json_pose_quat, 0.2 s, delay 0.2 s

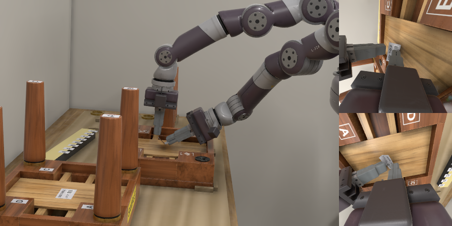R 618 -199 963, 6 1 -100, 100 0 6, 0. L 575 -198 937, 86 1 -50, -50 1 -86, 0. Base. Camera 509 1421 1391, 5 -97 -22, -100 -6 6
{"right": {"position": [0.618, -0.199, 0.963], "rotation": [0.018, 0.707, 0.706, 0.022], "gripper": 0.000}, "left": {"position": [0.575, -0.198, 0.937], "rotation": [0.355, -0.613, 0.613, -0.348], "gripper": 0.000}, "base": [0.000, 0.000, 0.000]}

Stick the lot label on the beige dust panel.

{"right": {"position": [0.623, -0.196, 0.943], "rotation": [0.021, 0.707, 0.706, 0.027]}, "left": {"position": [0.577, -0.198, 0.935], "rotation": [0.356, -0.613, 0.614, -0.348]}}
